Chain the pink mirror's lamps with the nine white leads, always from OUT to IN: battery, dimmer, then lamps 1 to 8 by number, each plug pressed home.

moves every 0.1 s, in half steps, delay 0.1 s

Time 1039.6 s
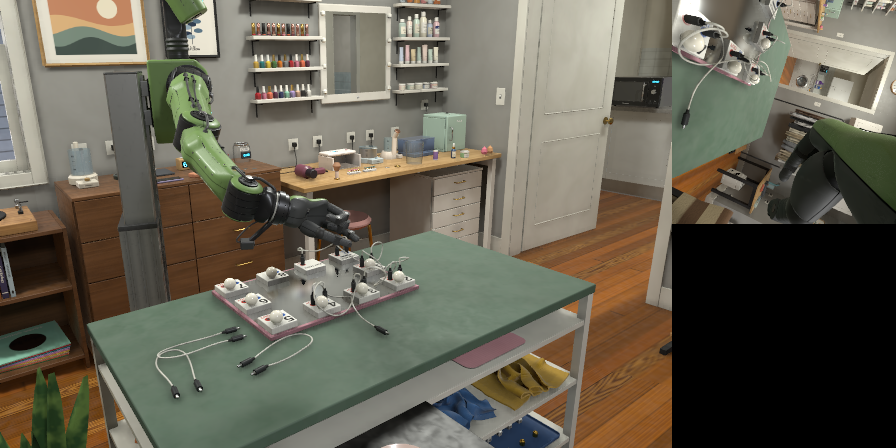C517 R505583502585538463538504592012t515527625i516566625m507543574r490540566e420537553

R493500495 B516500495
B531500492
B545500492
B556500491
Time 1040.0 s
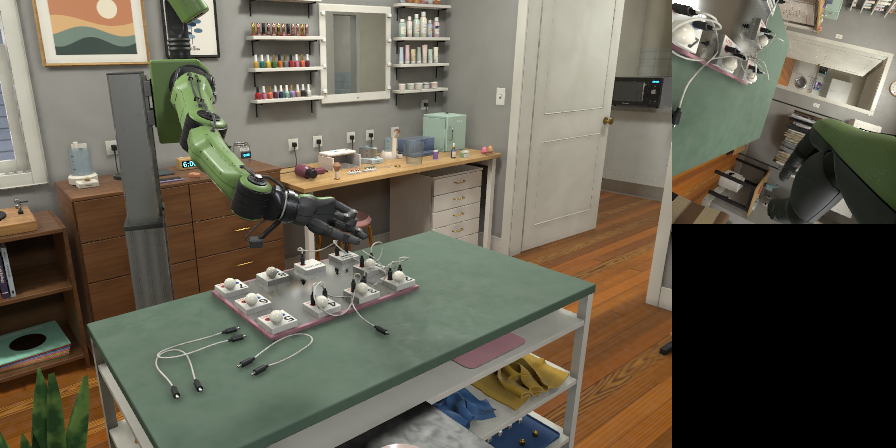C517 R508583502585538463539503592012t515527625i516566625m507543574r490540566e426538555

B561500488
B560500487
B555500487
B545500488
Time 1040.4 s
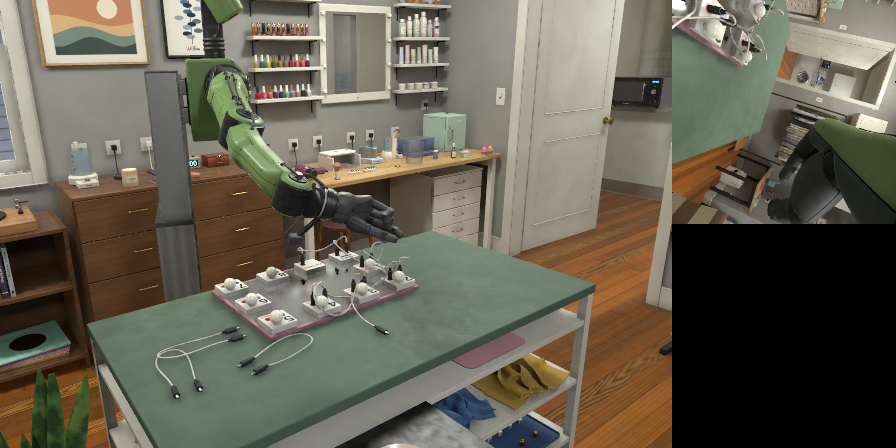C517 R528584505583538460541504591012t515527625i516566625m507543574r490540566e445538560

B532500491
B515500495
hold
hold
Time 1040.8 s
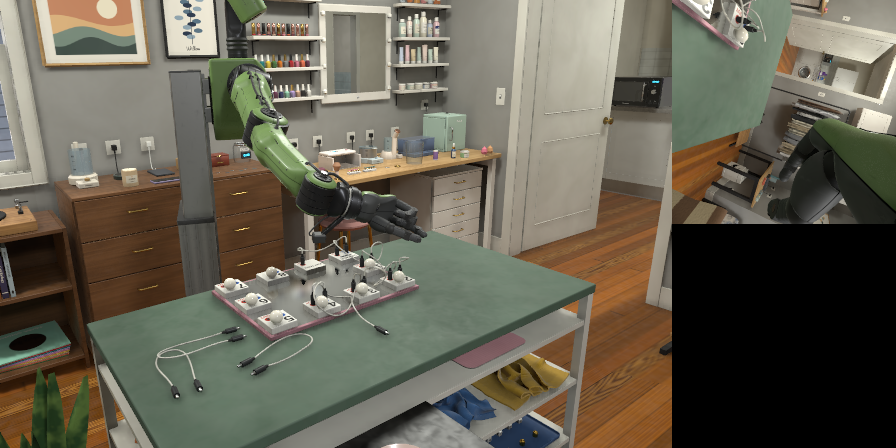C517 R538584506582538458544504590012t515527625i516566625m507543574r490540566e456538562

hold
R501500502
hold
hold
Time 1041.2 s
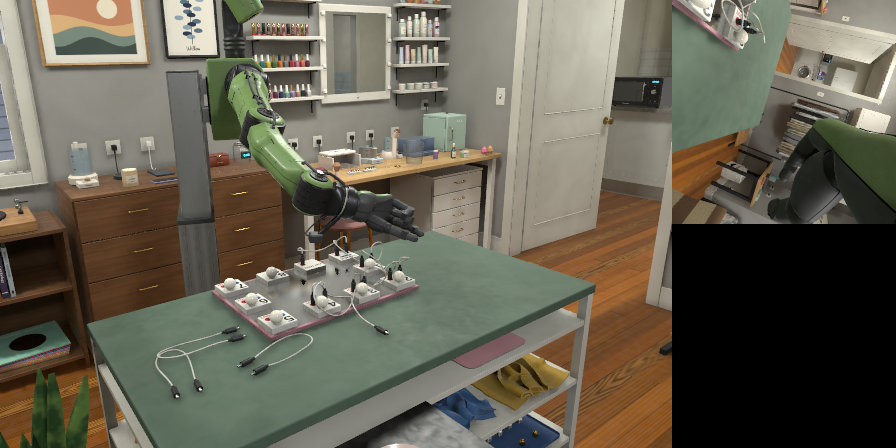C517 R536583505583538458544504590012t515527625i516566625m507543574r490540566e456537562

hold
R479536509509502508500
R463574521516504516500
R457600523520508517500
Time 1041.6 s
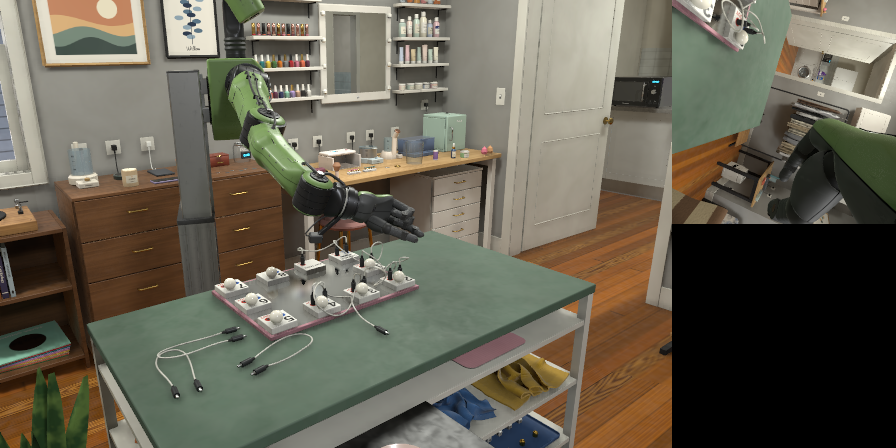C517 R535586506582540459544503590012t515527625i516566625m507543574r490540566e455538562

R463598521517514514500
R464602519517518514500
R465602521514522514500
R467598520513524513500
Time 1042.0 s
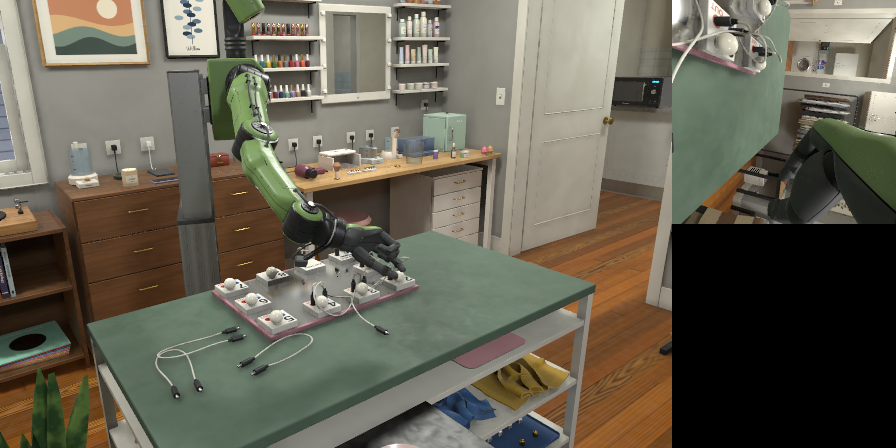C517 R526607510573554458552496585012t515527625i516566625m507543574r490540566e449546563

R471590519512524511500
R479570515509520508500
R486544511505512506500
R495520507503506503500
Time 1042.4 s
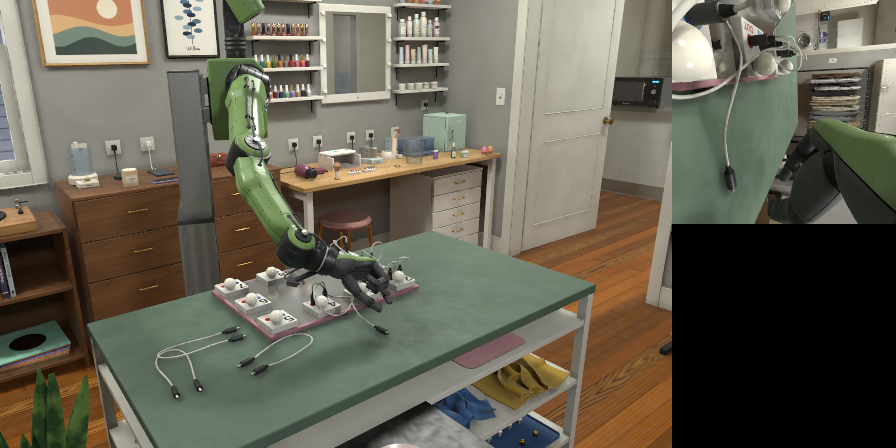C517 R520626514561563452565494576012t515527625i516566625m507543574r490540566e445554566

hold
hold
R500498500
hold
R500492500501498502500
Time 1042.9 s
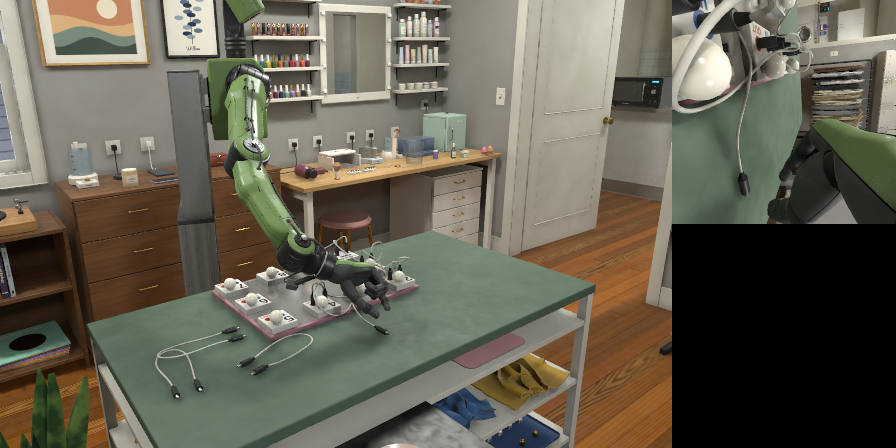C517 R519628514559565452567494574012t515527625i516566625m507543574r490540566e444555567

R500486500501496502500
R500488500
hold
hold
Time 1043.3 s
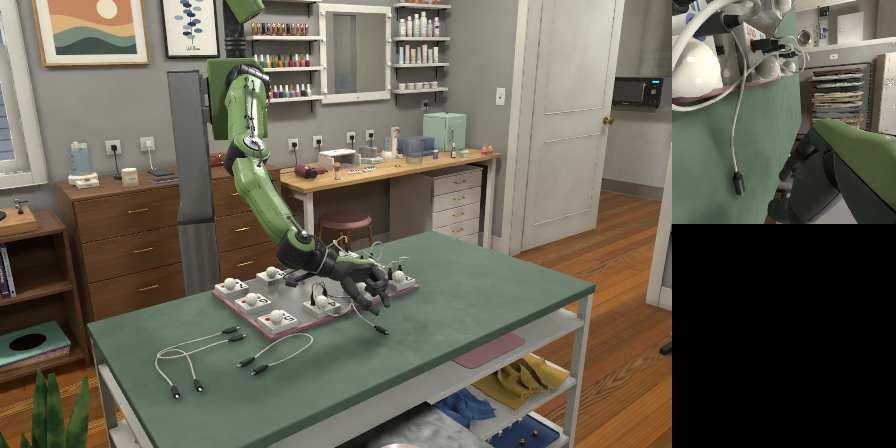C517 R519627514560565453566494575012t515527625i516566625m507543574r490540566e444553566

hold
R500504500
R500510500e500512500
R498512501e500516500
R500506500
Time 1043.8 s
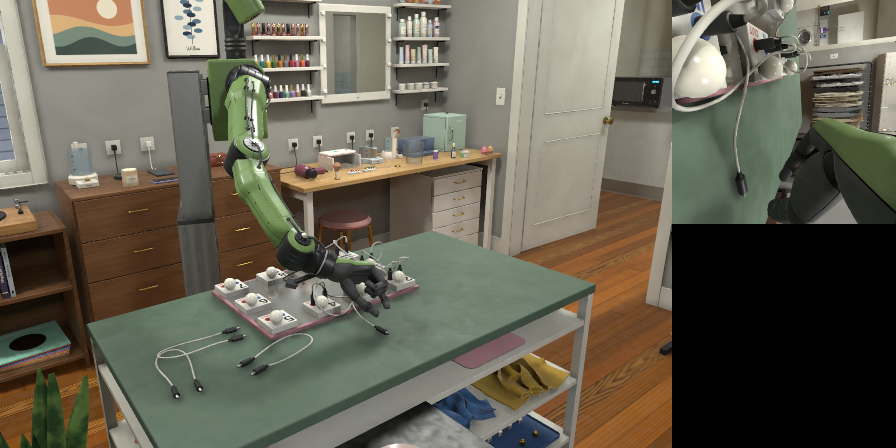C517 R519628514560565453566494575012t515527625i516566625m507543574r490540566e444554566

hold
hold
hold
R500534503496510495500
